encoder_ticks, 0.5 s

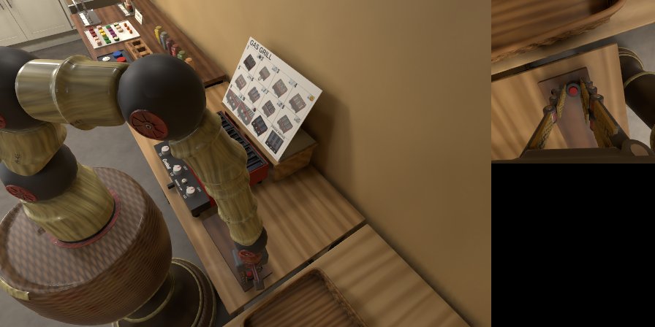R joints 55 23 53 93 1 11 -119, 282 -361 44, 0 0 -100, -88 47 0, 28. Torso joints 391. Base. Camera 79 -542 946, 45 43 -78, 69 -72 0
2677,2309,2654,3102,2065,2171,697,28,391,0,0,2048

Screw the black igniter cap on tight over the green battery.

2579,2168,2656,3239,2056,2172,626,18,391,0,0,2048
